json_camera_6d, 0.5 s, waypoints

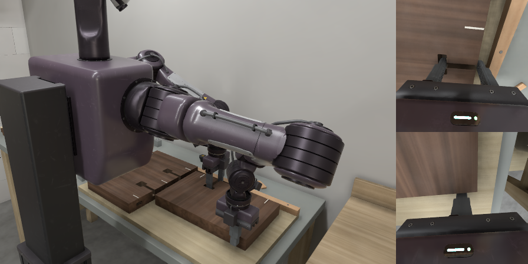R 104 307 884, -3 93 36, 79 24 -57, 0. L 64 193 1167, -3 93 35, 61 -26 74, 63. Base. Camera 630, 3 -93 -35
{"right": {"position": [0.104, 0.307, 0.884], "rotation": [0.614, -0.265, 0.744, 0.789, 0.238, -0.566], "gripper": 0.000}, "left": {"position": [0.064, 0.193, 1.167], "rotation": [-0.788, -0.242, 0.566, 0.614, -0.260, 0.745], "gripper": 0.063}, "base": [0.000, 0.000, 0.000]}

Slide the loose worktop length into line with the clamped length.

{"right": {"position": [0.103, 0.310, 0.887], "rotation": [0.613, -0.268, 0.743, 0.790, 0.239, -0.565], "gripper": 0.000}, "left": {"position": [0.064, 0.193, 1.167], "rotation": [-0.788, -0.242, 0.566, 0.614, -0.261, 0.745], "gripper": 0.063}, "base": [0.000, 0.000, 0.000]}
